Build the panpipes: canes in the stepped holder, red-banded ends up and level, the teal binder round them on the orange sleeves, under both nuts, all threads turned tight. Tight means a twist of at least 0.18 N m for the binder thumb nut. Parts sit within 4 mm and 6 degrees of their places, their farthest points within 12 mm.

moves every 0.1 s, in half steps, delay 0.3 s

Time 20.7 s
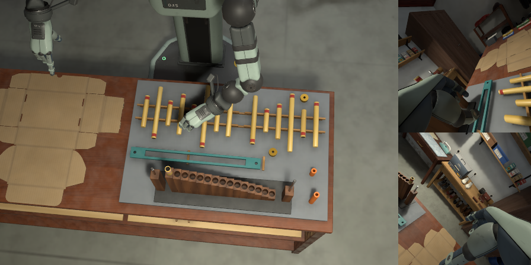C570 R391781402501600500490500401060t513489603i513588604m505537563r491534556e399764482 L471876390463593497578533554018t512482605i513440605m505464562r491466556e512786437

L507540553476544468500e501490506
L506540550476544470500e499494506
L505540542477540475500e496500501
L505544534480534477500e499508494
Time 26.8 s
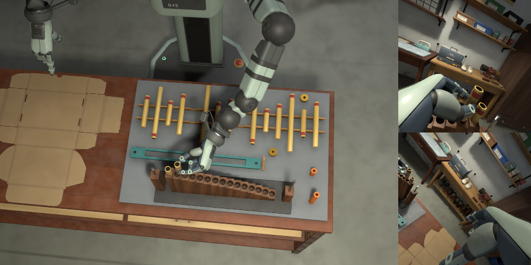C570 R391781402501600500490500401060t513489603i513588604m505537563r491534556e399764482 L468848344407526476475500597005t513472604i513447605m506462553r491464547e539799429

L498506500
L500508502
L502510502
L502510502
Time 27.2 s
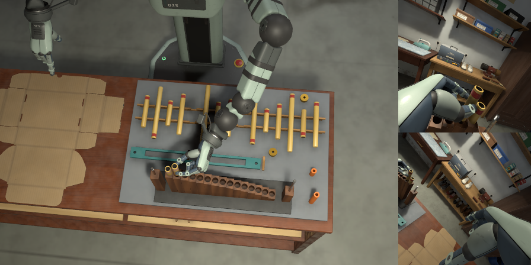C570 R391781402501600500490500401060t513489603i513588604m505537563r491534556e399764482 L466849343407527476475499597005t513472604i513447605m506462553r491464547e537800428

L502506502
Lt502491497r500499500
hold
hold
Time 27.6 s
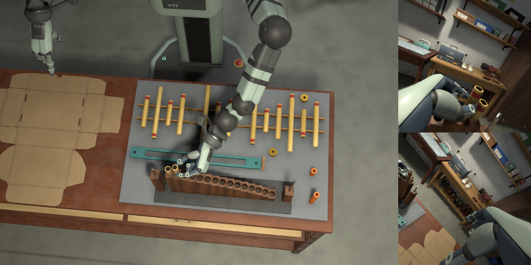C570 R391781402501600500490500401060t513489603i513588604m505537563r491534556e399764482 L466851343407527476475499597005t513472604i513447605m506462553r491464547e537802428

hold
L500510502
L499522504498500500500
L501524504
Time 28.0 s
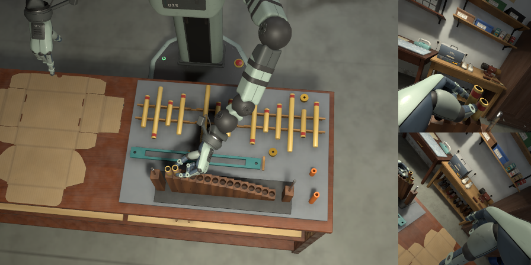C570 R391781402501600500490500401060t513489603i513588604m505537563r491534556e399764482 L466852343407527476475499597005t514472604i513447605m506462553r491464547e537802428

L502522502498500498500t501493498i501507498
Lt500498499i500502499
Lt500501500i500499500
hold
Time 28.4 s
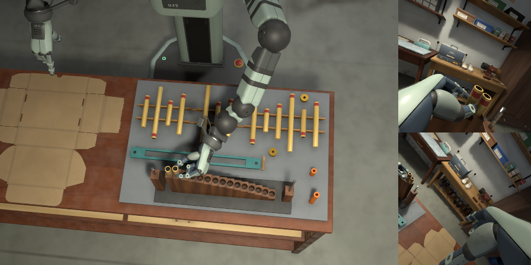C570 R391781402501600500490500401060t513489603i513588604m505537563r491534556e399764482 L466855343407527476475500597005t514472604i513447605m506462553r491464547e537804427

Lt500501500i500499500
Lt500501500i500499500
Lt500503500i500497500
Lt500505500i500496500m500501503r500501502
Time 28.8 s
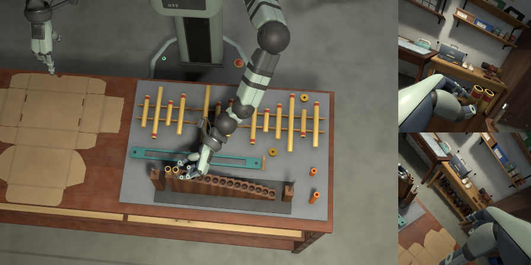C570 R391781402501600500490500401060t513489603i513588604m505537563r491534556e399764482 L466857343407528476475501597007t514474604i513446605m506462553r491464547e536805426

Lm500500505r500502505
Lt499503500m500500506r500502506
L504500503t499502500m500500505r500502505
L521498508t499503500i499498500m500500504r500501504
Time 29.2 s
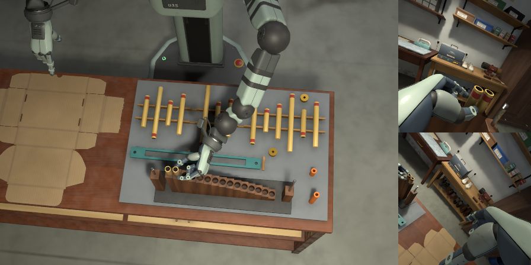C570 R391781402501600500490500401060t513489603i513588604m505537563r491534556e399764482 L466857343407528476475501597012t513478604i513442605m506463554r491464548e536805426

L538496514498502500500m500501504
L549494519492508490500
L554500526486516479500r500500501
L556506534482524470500
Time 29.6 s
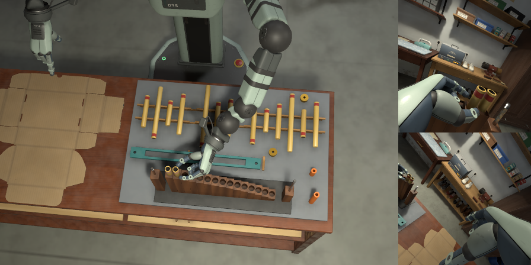C570 R391781402501600500490500401060t513489603i513588604m505537563r491534556e399764482 L469857344407528476475501597016t513481604i513440605m506463560r492467554e538805426

L556512543477528462500
L557518549474532460500
L556522553474534460500
L556526555474534460500
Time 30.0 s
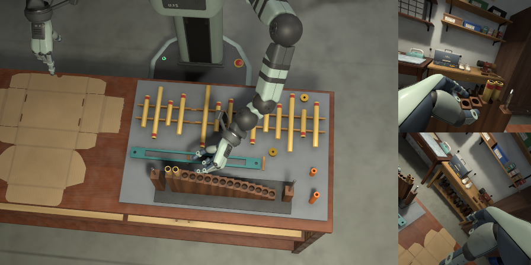C570 R391781402501600500490500401060t513489603i513588604m505537563r491534556e399764482 L481858350411542485490515598017t512482604i512439605m506464562r492467555e545802430

L556526555474534460500
L555530559473536462500
L555530559473536462500
L555532559473536462500
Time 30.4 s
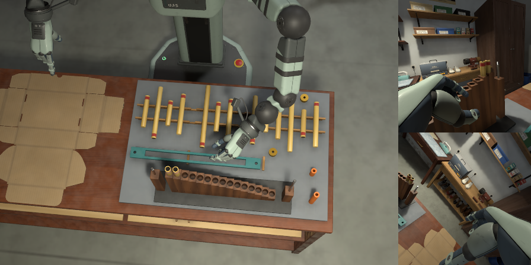C570 R391781402501600500490500401060t513489603i513588604m505537563r491534556e399764482 L494865362425566495522532592018t512482604i512439605m506464562r492467555e550798433

L555532559473538464500
L555534561475538464500
L555534559475540464500
L555534559474540466500
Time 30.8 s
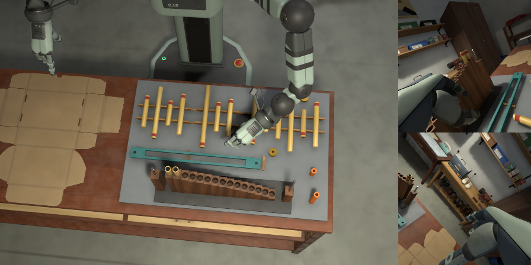C570 R391781402501600500490500401060t513489603i513588604m505537563r491534556e399764482 L507872375446584497555538574018t512482604i512439605m506464562r492467555e552795436

L555534559474540466500
L554532556476542466500
L552532554478544467500
L550532552478544467500
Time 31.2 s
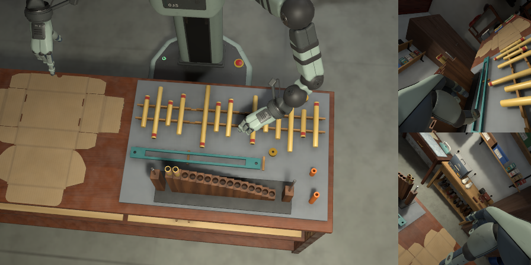C570 R391781402501600500490500401060t513489603i513588604m505537563r491534556e399764482 L520880387468594492583532546018t512482604i512439605m506464562r492467555e552793438

L547532549478544469500
L538534541479540473500
L530538533483536476500
L517540518491522486500
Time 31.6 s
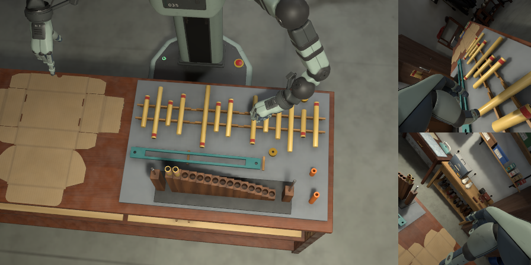C570 R391781402501600500490500401060t513489603i513588604m505537563r491534556e399764482 L532888398488598483598514512018t512482604i512439605m506464562r492467555e548791437

L505538507497508495500
L500524502
hold
hold
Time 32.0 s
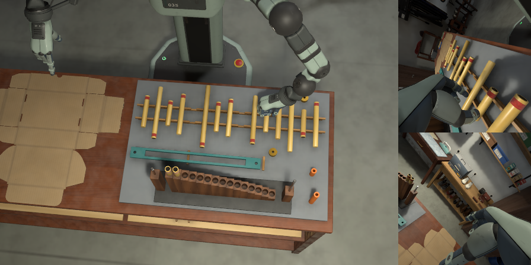C570 R391781402501600500490500401060t513489603i513588604m505537563r491534556e399764482 L538896404497597474599501489018t512482604i512439605m506464562r492467555e544794434

hold
L500498502
L500500502
L500514502
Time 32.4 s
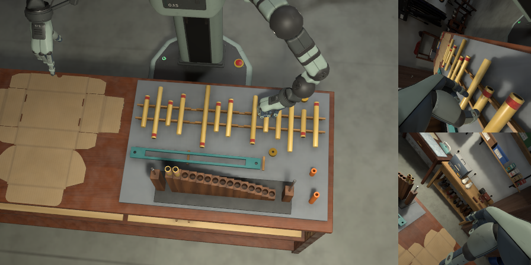C570 R391781402501600500490500401060t513489603i513588604m505537563r491534556e399764482 L538898404497597474599500489018t512482604i512439605m506464562r492467555e544796432

L500528502
L500530500
L498526500t500498500i500502500
L498516502t500495500i500505500
Li500505500
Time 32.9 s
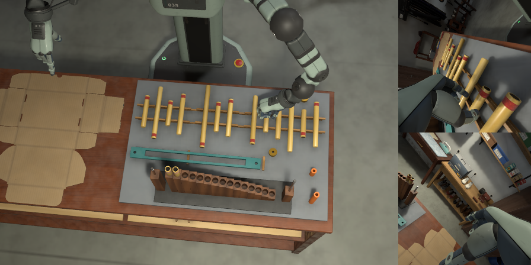C570 R391781402501600500490500401060t513489603i513588604m505537563r491534556e399764482 L538902404497597474599500489018t512482604i512439605m506464562r492467555e545799431

Lt500496500i500506500
Lt500496500i500506500
Lt500496500i501506500
L500498502t500496500i501506500
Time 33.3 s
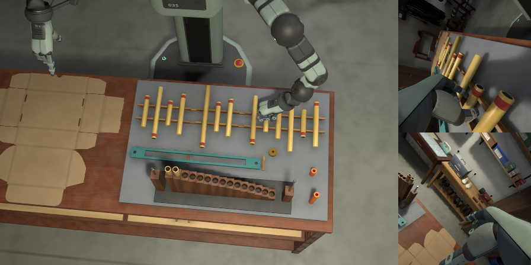C570 R391781402501600500490500401060t513489603i513588604m505537563r491534556e399764482 L538906403497597474599500489012t513478604i512443605m506464562r492467555e545802430

Lt500500499i500503499
Lt500496499i501507498m500500499r500500499
Lt501491497i502510496m500500497r500500498
L502496502r500500497
